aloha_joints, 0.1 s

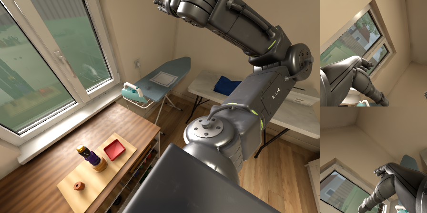R joints 61 111 -14 135 51 -70 160, 397 -424 782, 99 15 6, 15 -99 -5, 81, tips 13 -10 103, 18 89 104, 3 90 105, -11 90 102, -24 88 86. L joints 39 46 -15 119 -81 31 -122, 493 111 645, -6 -100 7, -96 4 -28, 81, tips 13 10 103, 18 -89 104, 3 -89 105, -11 -90 102, -24 -88 86. Torso joints 879. Base. Head -54 45. Camera 101 -72 771, 41 -57 -71, -81 -58 0
[0.676, 0.803, -0.260, 2.079, -1.415, 0.538, -2.133, 1.00, 0.013, 0.010, 0.103, 0.018, -0.089, 0.104, 0.003, -0.089, 0.105, -0.011, -0.090, 0.102, -0.024, -0.088, 0.086, 1.057, 1.932, -0.252, 2.353, 0.893, -1.226, 2.790, 1.00, 0.013, -0.010, 0.103, 0.018, 0.089, 0.104, 0.003, 0.090, 0.105, -0.011, 0.090, 0.102, -0.024, 0.088, 0.086, 0.879, 0.000, 0.000, 0.000, -0.947, 0.790]

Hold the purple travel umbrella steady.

[0.667, 0.804, -0.248, 2.073, -1.397, 0.544, -2.150, 1.00, 0.013, 0.010, 0.103, 0.018, -0.089, 0.104, 0.003, -0.089, 0.105, -0.011, -0.090, 0.102, -0.024, -0.088, 0.086, 1.032, 1.922, -0.219, 2.357, 0.891, -1.244, 2.792, 1.00, 0.013, -0.010, 0.103, 0.018, 0.089, 0.104, 0.003, 0.090, 0.105, -0.011, 0.090, 0.102, -0.024, 0.088, 0.086, 0.879, -0.002, -0.028, -0.041, -0.947, 0.790]
